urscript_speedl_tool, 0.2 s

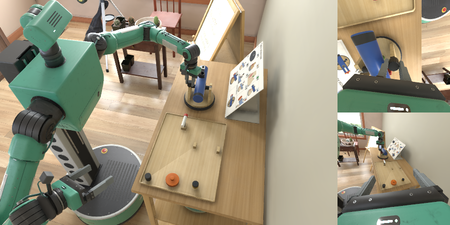R -247 694 356, 63 30 72, 77 -36 -53, 110. L 88 957 1060, 0 100 -1, -80 0 60, 29. Base. Camera 1100, -3 75 66, 100 4 0

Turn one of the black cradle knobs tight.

speedl(in_tool([0.000, 0.000, 0.000, 0.00, 0.00, 0.00]), a=5) # right
rq_move(0) # right
speedl(in_tool([0.005, 0.002, 0.005, -0.01, 0.01, -0.04]), a=5) # left
rq_move(196) # left
set_base([0.000, 0.000, 0.00])
